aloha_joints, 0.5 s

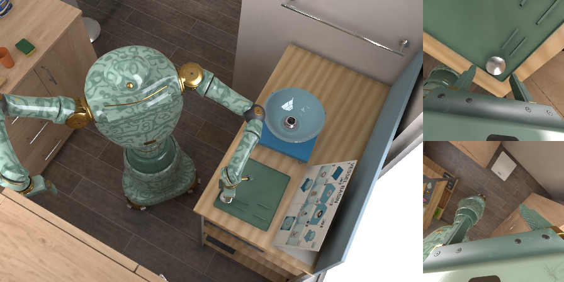R joints 15 132 -4 105 164 -103 41, 345 -454 373, 0 0 -100, 0 -100 0, 110. L joints 75 46 -75 96 -140 111 -101, 496 248 86, 0 0 -100, 92 -39 0, 74. Torso joints 356. Base. Camera 971 -50 1808, -38 17 -91, 36 93 2
[1.310, 0.797, -1.312, 1.675, -2.450, 1.934, -1.759, 0.67, 0.257, 2.307, -0.073, 1.836, 2.863, -1.799, 0.707, 1.00, 0.356, 0.000, 0.000, 0.000]

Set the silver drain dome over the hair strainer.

[1.287, 0.765, -1.316, 1.643, -2.462, 1.901, -1.739, 0.67, 0.256, 2.306, -0.073, 1.835, 2.863, -1.799, 0.707, 1.00, 0.356, 0.000, 0.000, 0.000]
